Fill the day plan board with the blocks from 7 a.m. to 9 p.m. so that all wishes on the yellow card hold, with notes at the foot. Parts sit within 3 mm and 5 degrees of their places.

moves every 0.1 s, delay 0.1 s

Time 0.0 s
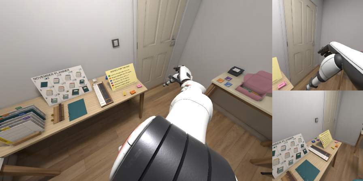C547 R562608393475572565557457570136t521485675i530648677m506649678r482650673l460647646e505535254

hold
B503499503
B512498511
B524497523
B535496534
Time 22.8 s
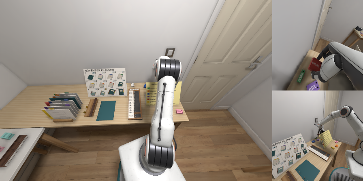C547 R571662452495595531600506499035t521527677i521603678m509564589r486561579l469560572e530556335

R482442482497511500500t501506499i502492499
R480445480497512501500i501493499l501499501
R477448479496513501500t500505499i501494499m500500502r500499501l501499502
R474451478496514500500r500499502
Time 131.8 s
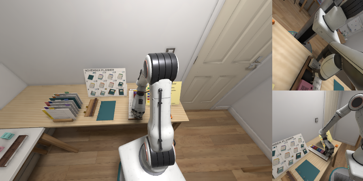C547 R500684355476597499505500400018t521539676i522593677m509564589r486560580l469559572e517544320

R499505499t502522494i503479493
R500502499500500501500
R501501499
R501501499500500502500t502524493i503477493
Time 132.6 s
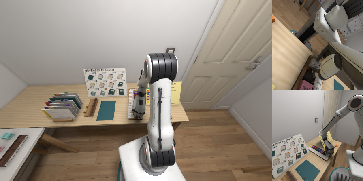C547 R500686355474597499505500400018t521539676i522593677m509564589r486560580l469559572e517545321

R500500499500500499500t501513497i502488497
R499500499t501500500i501500500
R499500499500500498500t500499500i500501500
R500497500t500499500i500502500
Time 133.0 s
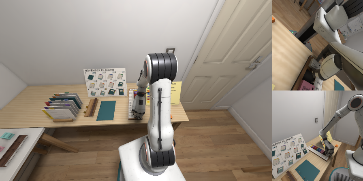C547 R500686355476597499505500400021t522537676i522594677m509564589r486560580l469559572e517545321

R501488500t500499500i500502500
R505478499500502499500t500498500i500502500
R515472498500510498500t500490500i500510500m500499506r500500504l501498504
R526471498500518497500t500486500i500515500m500499508r500498505l500498504
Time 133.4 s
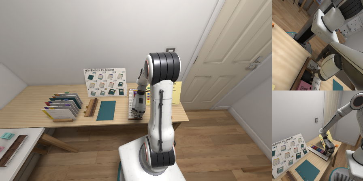C547 R503678355478598501498501400026t521534676i522599677m509563590r486560580l469559573e519541315

R538476498499524497500t500482500i500518500m500501510r500497510l501497508
R546482498498528496500t500483500i500517500m500500509l500499505
R551489497498530496500t500488500m500499507r500500505l501500504
R553493498498530495500m500498505r500500503l501500502
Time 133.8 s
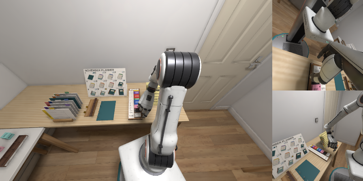C547 R522670355485599507459500409057t521513676i522621678m509563602r486558590l469556580e528537306

R552497498497529495500r500500503l501500502
R553499498497529495500m500500502l500500502
R553501498496529496500r500500502l500500502
R552504499496529496500
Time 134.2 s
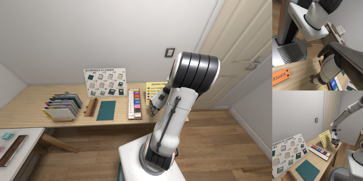C547 R545669354493599507424499435060t521511676i522622677m509562605r486558593l469556583e537538305

R550507500496530496500l501499501
R547510499496529496500l501499501
R539514499496526497500
R529518500497522497500
